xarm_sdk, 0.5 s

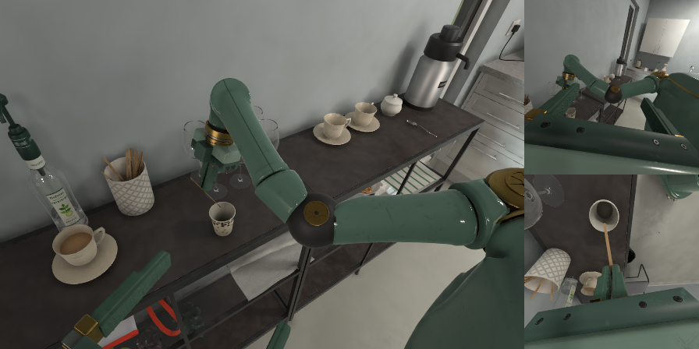R 592 -326 218, 22 26 -94, -82 57 -4, 5. L 440 40 472, -28 -96 -7, -96 29 -8, 110. Camera 391 146 730, 11 -72 -69, -98 -20 5
right.set_servo_cartesian([592.1, -325.7, 218.0, -177.6, 19.7, -124.2])
right.set_gripper_position(37)
left.set_servo_cartesian([440.2, 40.0, 472.1, -131.9, -84.1, -154.6])
left.set_gripper_position(850)

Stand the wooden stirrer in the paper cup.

right.set_servo_cartesian([585.6, -332.5, 164.6, -177.6, 19.7, -124.1])
right.set_gripper_position(1)
left.set_servo_cartesian([440.1, 39.9, 472.1, -131.9, -84.1, -154.7])
